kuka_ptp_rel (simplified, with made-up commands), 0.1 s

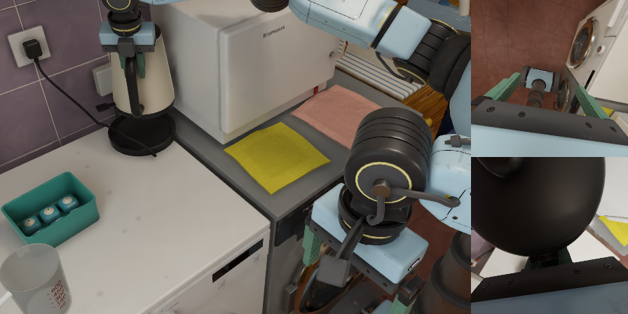R joints -47 116 16 41 119 -82 -87, 355 -749 233, -8 -11 -99, -78 63 -1, 24. L joints 109 1 -91 62 108 -98 63, 486 -37 326, 0 0 -100, 0 -100 0, 110. Torso joints 333. Camera 792 105 812, -49 -56 -67, -76 66 1

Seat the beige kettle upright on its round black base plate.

R: PTP_REL {A1 -1.26, A2 -0.60, A3 0.54, A4 -0.41, A5 0.47, A6 1.20, A7 -0.22}
R: GRIP(0.5)
L: PTP_REL {A1 0.02, A2 0.02, A3 0.01, A4 0.09, A5 0.01, A6 0.01, A7 0.06}
